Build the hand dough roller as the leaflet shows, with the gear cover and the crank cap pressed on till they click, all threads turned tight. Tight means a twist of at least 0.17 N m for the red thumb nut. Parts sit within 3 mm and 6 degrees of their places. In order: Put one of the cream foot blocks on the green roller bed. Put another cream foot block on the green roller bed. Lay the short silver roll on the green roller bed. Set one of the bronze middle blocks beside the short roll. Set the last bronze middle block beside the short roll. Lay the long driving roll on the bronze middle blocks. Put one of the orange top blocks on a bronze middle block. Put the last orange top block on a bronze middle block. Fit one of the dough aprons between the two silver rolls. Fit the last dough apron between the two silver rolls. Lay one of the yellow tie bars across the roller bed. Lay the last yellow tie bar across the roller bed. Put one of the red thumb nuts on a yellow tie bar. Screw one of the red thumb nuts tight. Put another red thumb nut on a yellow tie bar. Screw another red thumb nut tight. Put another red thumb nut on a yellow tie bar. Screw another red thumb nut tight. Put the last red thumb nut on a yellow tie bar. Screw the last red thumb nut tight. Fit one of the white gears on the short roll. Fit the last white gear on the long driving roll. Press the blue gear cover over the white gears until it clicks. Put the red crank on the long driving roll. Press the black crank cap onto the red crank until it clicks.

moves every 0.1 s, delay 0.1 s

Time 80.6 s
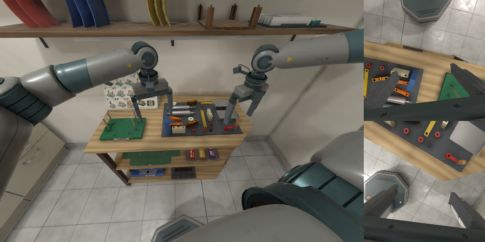C545 R560603352500600500592500540128e630514308 L464601354500600500408500460128e394545306 E476545

R500499498 L499499498
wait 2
R501498499500501500500 L500499499
R503498499500502500500
R505498498501503500500
R506498498501504500500
R507497497501505500500
R509497497500506500500e505503494
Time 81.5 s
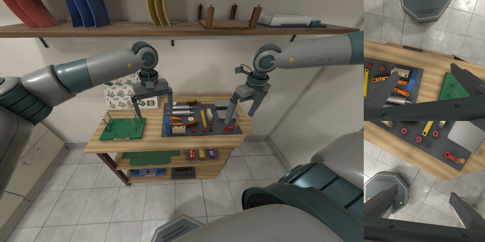C545 R561603352499600500593500537128e631515307 L464601354500600500408500460128e394545306 E476545

R510497497500507500500e506504493
R510497497500507501500e507505492
R510498496500508501500e509508491
R511498495500508501500e509510491
R512499495500509501500e508511491
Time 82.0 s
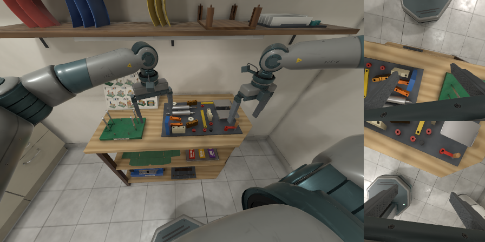C545 R566602352498600501596502527128e635518302 L464601354500600500408500460128e394545306 E476545

R511499495500509501500e509513491
R511500495500510501500e508514492
R510500494499510501500e509517493
R509501494499510501500e510519493
R507502494499510502500e509520494
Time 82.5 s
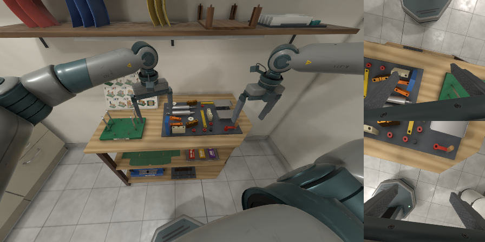C545 R570602350496600501599504513128e639523297 L464601354500600500408500460128e394545306 E476545

R506503494499510502500e508521495
R505503494499510502500e507524497
R503504495498509501500e508526499
R501504495498509501500e506525501
R500504496498508502500e504527503
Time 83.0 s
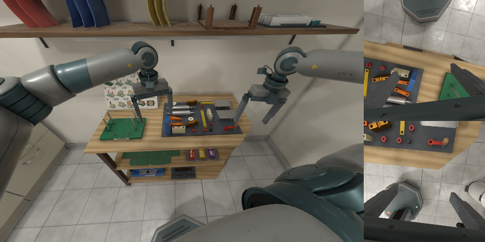C545 R573604348493600499600507498128e643532294 L464601354500600500408500460128e394545306 E476545

R498503496498508502500e504527503
R496503497498507502500e502526506
R494503497498507501500e500525509
R493503498499507500500e499526511
R492502498499506500500e498523511
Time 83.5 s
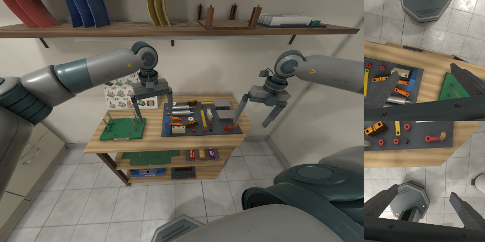C545 R572606348490599497599510486128e644542295 L464601354500600500408500460128e394545306 E476545

R491501499499505500500e497521513
R491501500498505500500e495518514
R490499501499505500500e494516516
R490499501499505499500e493514516
R490497501500504499500
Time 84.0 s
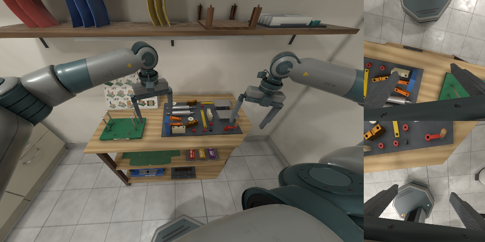C545 R569607348489599496597509477128e643550300 L464601354500600500408500460128e394545306 E476545

R490497501500503498500
R491496502500503498500
R491495502500503498500e492509516
R492494503500503498500
R492494503501502498500
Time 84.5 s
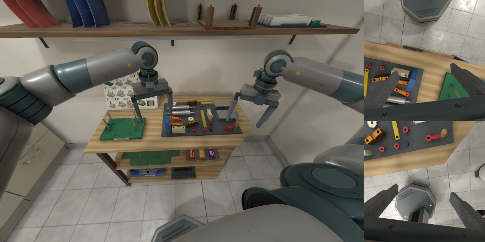C545 R565606349492600496596507472128e640555306 L464601354500600500408500460128e394545306 E476545

R492494503501502497500
R493493503501502497500
R494493502501502497500
R495493502501502498500
R495493502501502498500
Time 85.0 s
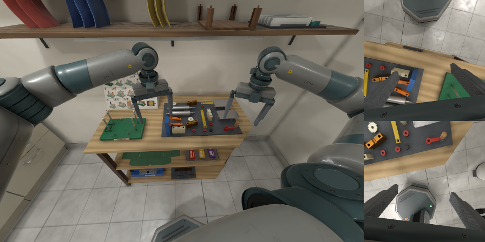C545 R562604351495600497595504469128e636559313 L464602354500600500408500460128e394545306 E476545

R496493502501502498500
R497494501501501497500
R498495501501501498500
R498496501501501498500
R498496500
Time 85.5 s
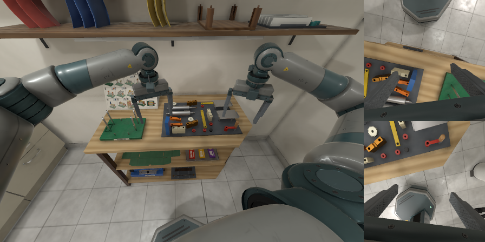C545 R560602352499600499594501466128e633561317 L464601354500600500408500460128e394545306 E476545

R498497499501501499500
R499497499
Re501487499
Re501487499
Re501487499
